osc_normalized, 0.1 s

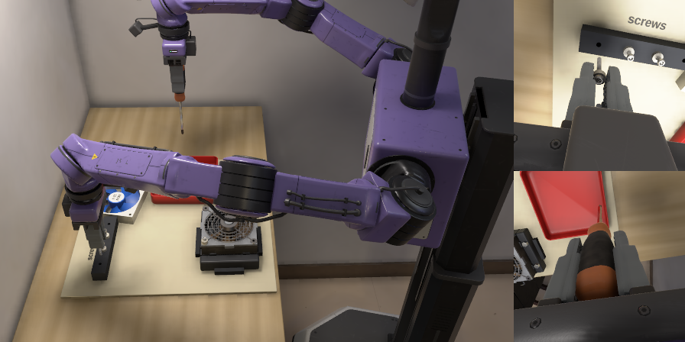R 586 -95 265, -1 1 -100, 24 -97 -1, 30. L 649 285 109, -1 0 -100, 25 -97 0, 13. Camera 187 992 948, 14 -76 -64, -98 -20 2

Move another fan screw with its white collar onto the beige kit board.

[0.000, 0.000, 0.000, 0.000, 0.000, 0.000, 0.57, 0.003, 0.002, -0.005, 0.000, 0.000, 0.000, 0.81]
